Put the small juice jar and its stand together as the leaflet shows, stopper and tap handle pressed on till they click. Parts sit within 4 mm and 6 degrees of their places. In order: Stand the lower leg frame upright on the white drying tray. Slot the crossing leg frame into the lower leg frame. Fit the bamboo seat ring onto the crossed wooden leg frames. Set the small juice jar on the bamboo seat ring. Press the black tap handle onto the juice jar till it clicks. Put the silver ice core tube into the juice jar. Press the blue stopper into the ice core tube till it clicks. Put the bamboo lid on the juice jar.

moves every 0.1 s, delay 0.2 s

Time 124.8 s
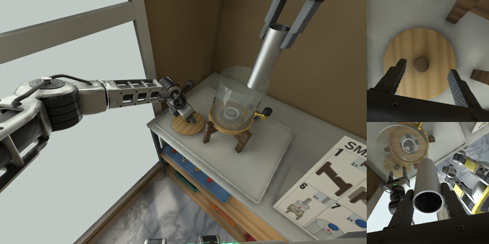C552 R548537338487599492545499411043e602499289 L509629361534591523557500418070e439552305 E497552

R501540522
R501544508
R500546501
R501545500
R500544500
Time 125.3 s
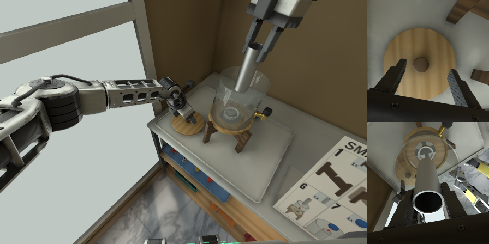C552 R549557349487599493544500410043e599508295 L509629361534591523557500418070e439552305 E497552

R500541499
R500532499
R500521500
R500510500
R500503500
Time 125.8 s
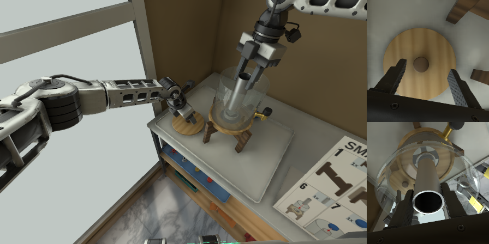C552 R549576348487599493544500410043e601515296 L509629361534591523557500418070e439552305 E497552

hold
hold
R500501500
R500503500
R500505500
R500505500
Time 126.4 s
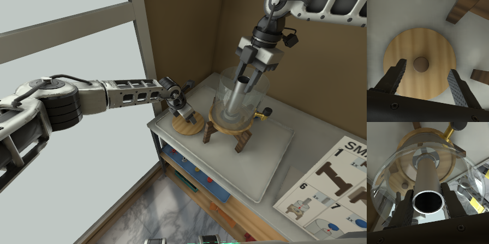C552 R549578349487599493544500410043e601516296 L509629361534591523557500418070e439552305 E497552

R500505500
R500505500e498498501
R500505500
R500505500
R500506499
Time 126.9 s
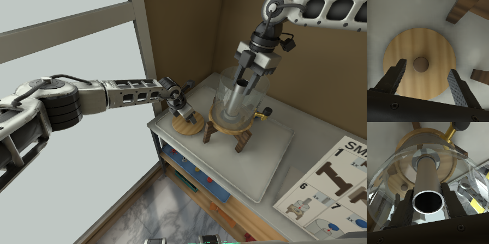C552 R549581349487599493544500410043e601516297 L509629361534591523557500418070e439552305 E497552

R501506500
R500505500
R500505500
R500504500
hold
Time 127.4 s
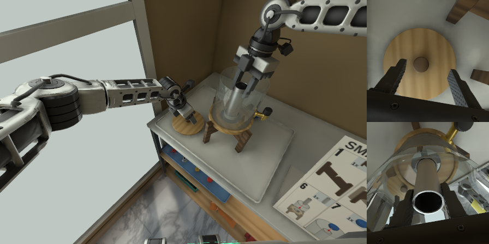C552 R549584348487599493544500410043e601517297 L509628361534591523557500418070e439552305 E497552

hold
R500501500500500499527
R500500500
hold
R500497500
R500488500
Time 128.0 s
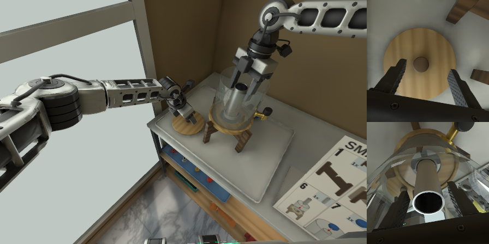C552 R549584348488599493544499410070e600517297 L509629361534591523557500418070e439552305 E497552

R500478500
R500467500
R504461502500499500500
R519464512501497499500
R535472521501496498500
